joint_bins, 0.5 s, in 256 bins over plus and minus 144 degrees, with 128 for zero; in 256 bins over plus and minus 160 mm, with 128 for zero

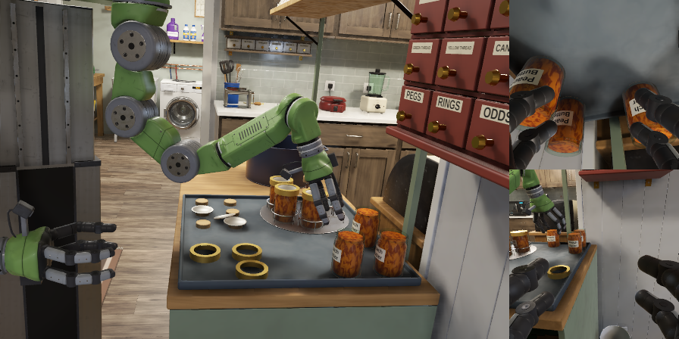R joints 5 -48 78 48 121 -92 15, 443 35 145, 32 95 0, 95 -32 0, 81, tips 18 -49 147, 18 48 146, -18 48 146, -18 -49 147. L joints 46 -7 50 83 137 124 46, 428 576 126, 30 30 -90, -71 70 0, 73, tips 19 44 146, 18 -45 147, -18 -44 147, -18 44 147. Torso joints 732. Base. Camera 1119 -144 485, -79 55 -27, 55 83 7

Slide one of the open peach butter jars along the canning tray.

128 128 128 128 128 128 128 164 128 128 128 128 128 128 128 128 128 128 128 128 121 137 126 121 128 127 128 147 128 128 128 128 128 128 128 128 128 128 128 128 128 128 128 128
